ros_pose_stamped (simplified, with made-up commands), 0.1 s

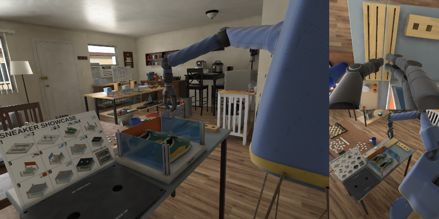R 909 -445 156, -4 0 -100, -100 -7 4, 0, tips 0 -10 176, 15 11 177, -15 10 177. Base. Camera 54 610 476, 64 -74 -23, -76 -65 -4
pose: {position: {x: 0.9089, y: -0.4452, z: 0.1557}, orientation: {x: 0.732, y: -0.681, z: -0.013, w: 0.013}}
gripper: {position: 0.0000}
thumb: {thumb_x: 0.0000, thumb_y: -0.0102, thumb_z: 0.1759}
index: {index_x: 0.0152, index_y: 0.0106, index_z: 0.1773}
middle: {middle_x: -0.0152, middle_y: 0.0103, middle_z: 0.1773}
base: {forward: 0.0000, left: 0.0000, turn_left: 0.000}

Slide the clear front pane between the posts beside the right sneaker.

pose: {position: {x: 0.9079, y: -0.4447, z: 0.1843}, orientation: {x: 0.732, y: -0.681, z: -0.013, w: 0.014}}
thumb: {thumb_x: 0.0000, thumb_y: 0.0127, thumb_z: 0.1636}
index: {index_x: 0.0152, index_y: -0.0053, index_z: 0.1700}
middle: {middle_x: -0.0152, middle_y: -0.0059, middle_z: 0.1695}
